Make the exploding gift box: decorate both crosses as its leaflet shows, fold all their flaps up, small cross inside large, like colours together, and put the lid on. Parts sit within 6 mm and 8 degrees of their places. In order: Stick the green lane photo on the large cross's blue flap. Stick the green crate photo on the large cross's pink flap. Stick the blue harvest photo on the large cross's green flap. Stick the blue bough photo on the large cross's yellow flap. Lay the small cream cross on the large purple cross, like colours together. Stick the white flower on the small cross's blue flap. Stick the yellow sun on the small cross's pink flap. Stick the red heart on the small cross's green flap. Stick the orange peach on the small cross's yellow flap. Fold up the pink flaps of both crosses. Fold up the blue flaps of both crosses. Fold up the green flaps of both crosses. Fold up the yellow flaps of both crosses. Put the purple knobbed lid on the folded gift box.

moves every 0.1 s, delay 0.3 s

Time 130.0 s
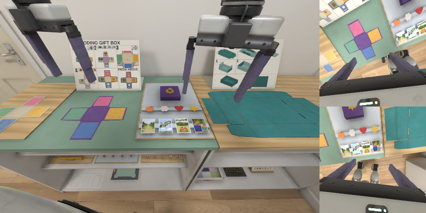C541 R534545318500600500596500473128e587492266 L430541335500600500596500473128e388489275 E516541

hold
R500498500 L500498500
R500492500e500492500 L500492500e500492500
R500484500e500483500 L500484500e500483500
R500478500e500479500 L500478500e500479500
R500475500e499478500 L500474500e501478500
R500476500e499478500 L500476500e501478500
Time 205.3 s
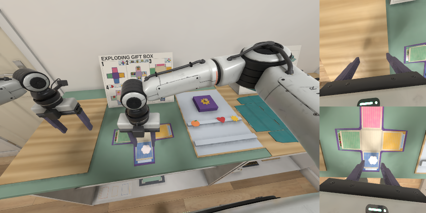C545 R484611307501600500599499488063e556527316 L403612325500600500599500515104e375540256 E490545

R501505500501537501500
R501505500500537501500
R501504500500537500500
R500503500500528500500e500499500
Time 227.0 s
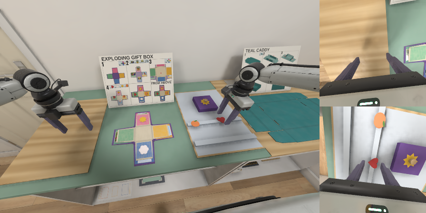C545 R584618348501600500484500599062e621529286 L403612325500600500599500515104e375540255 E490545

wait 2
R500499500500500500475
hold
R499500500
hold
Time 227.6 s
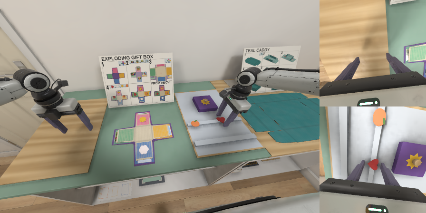C545 R584621348501600500486500599062e621530287 L403612325500600500599500515104e375540255 E490545

hold
hold
hold
hold
hold
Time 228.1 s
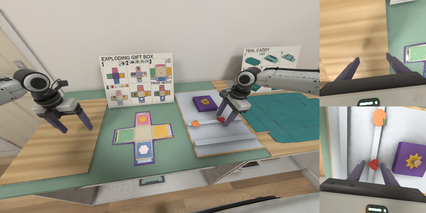C545 R584621348501600500486500599062e621530287 L403612325500600500599500515104e375540255 E490545

hold
R500499500500500500496
R500496500
R499490500
R497485499500499500500
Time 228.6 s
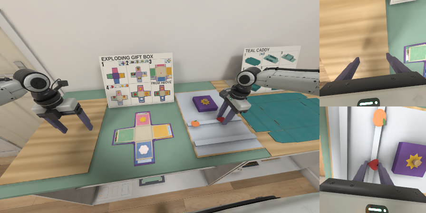C545 R584621348501600500486500599040e621530287 L403612325500600500599500515104e375540255 E490545

R485485497500494500500
R468489495500488500500e491492510
R452494493499484500500e484492518
R442497491499480500500e478493523
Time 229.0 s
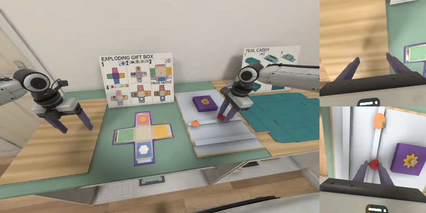C545 R581615347501600501482500598040e621528287 L403612325500600500599500515104e375540256 E490545

R438499489500478500500e474494525
R437499489500478501500e469493526
R436499490499478501500
R436499490499478501500
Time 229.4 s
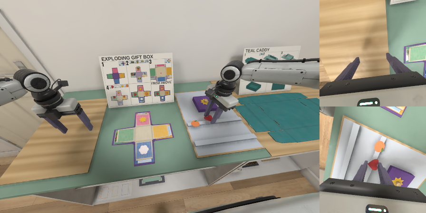C545 R557613343502600500454500589040e611525296 L403612325500600500599500515104e375540255 E490545

R437498489500478501500
R437498489501478501500e455498521
R437499490500478501500e450498519
R437498490500478500500e447502516
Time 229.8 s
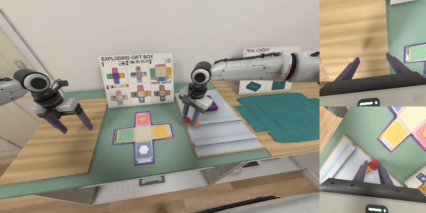C545 R529613338501600500427501568040e593524308 L403612325500600500599500515104e375540255 E490545

R437500490500478500500e446505512
R437502490500478501500e447505507
R437504490500478501500e444509503
R438507490501478501500e443513499
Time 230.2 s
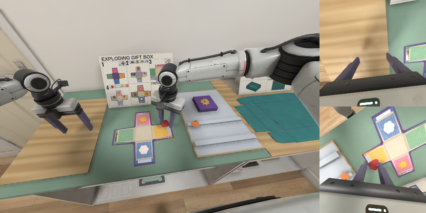C545 R500612333502600500408502539040e569525315 L403612325500600500599500515104e375540256 E490545

R439509491501479501500e444514494
R441509491501479501500e445512488
R452507493501483501500 Le500501500
R467504496501489501500
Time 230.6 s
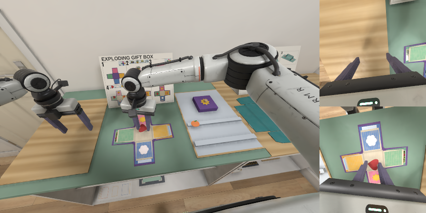C545 R473616328502600499400502506040e543530314 L403612325500600500599500515104e375540256 E490545

R482502499500494501500
R494502500500497501500
hold
hold
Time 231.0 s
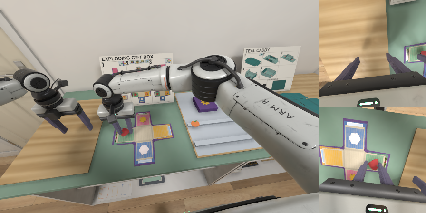C545 R457618326501600500401501486040e527533309 L403612325500600500599500515104e375540256 E490545

hold
R501507501
R501513501
R500515500
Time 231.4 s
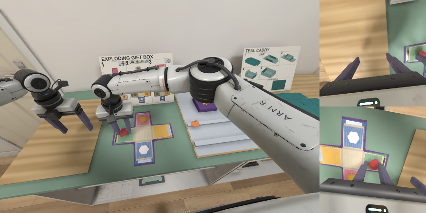C545 R457618326500600500401500486040e527533309 L403612325500600500599500515104e375540256 E490545

R500512500
R500507500
hold
hold
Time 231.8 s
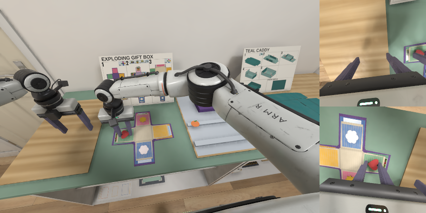C545 R457623326501600500401501486040e527537309 L403612325500600500599500515104e375540255 E490545

hold
R500500500500500500522
hold
hold
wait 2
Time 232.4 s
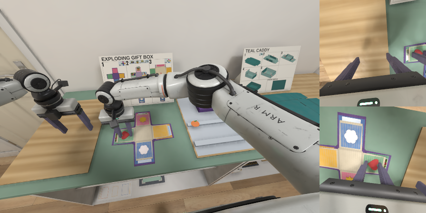C545 R457624326500600500401500486040e527537309 L403612325500600500599500515104e375540256 E490545

hold
R503498500
R507494501
R513493503501500499500
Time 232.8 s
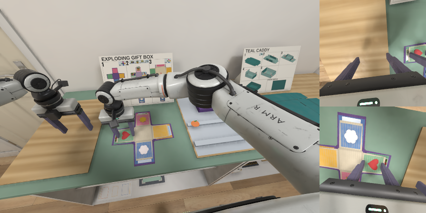C545 R457624326500600500401500486062e527537309 L403612325500600500599500515104e375540256 E490545

R520496504501500497500
R520500503
R512503502
R505505501500500499500
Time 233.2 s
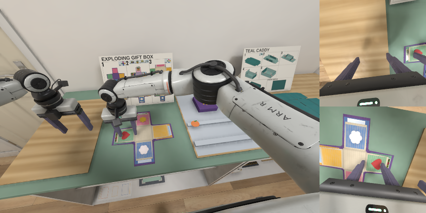C545 R462622327502600501401503486062e532535311 L403612325500600500599500515104e375540256 E490545

R501505500
R500504500
hold
hold
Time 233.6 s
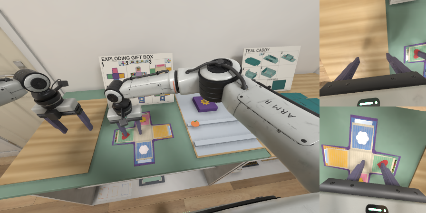C545 R466623328504600501401504486062e534535312 L403612325500600500599500515104e375540256 E490545

R500495500
R501486500500501500500
R506474501500504500500
R515470502500509500500e516479504
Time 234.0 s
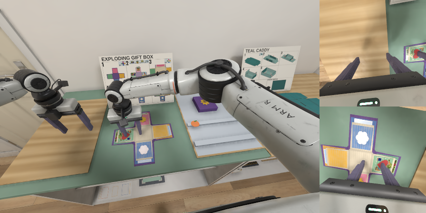C545 R466623328504600501401504486062e534535312 L403612325500600500599500515104e375540255 E490545

R531479506500517500500e532479506
R545491508500525501500e544487508
R553496509500531501500e550491506
R556497510500533500500e551491502
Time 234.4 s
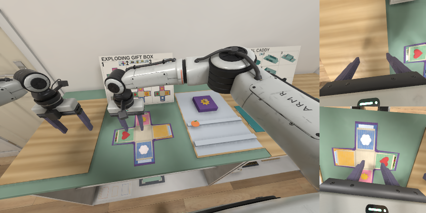C545 R473612329503600501400503501062e543527314 L403612325500600500599500515104e375540256 E490545

R557497510500533500500e551492498
R558498510500533501500e551493494
R558498510500533501500e550494490
R558498510500533500500e548497487
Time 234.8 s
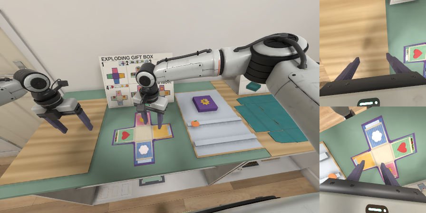C545 R498610333502600501412501548062e566523315 L403612325500600500599500515104e375540256 E490545

R557501510500533500500e546499484
R557504509500533500500e542500482
R554505509499531500500e538501481
R548506509499527500500
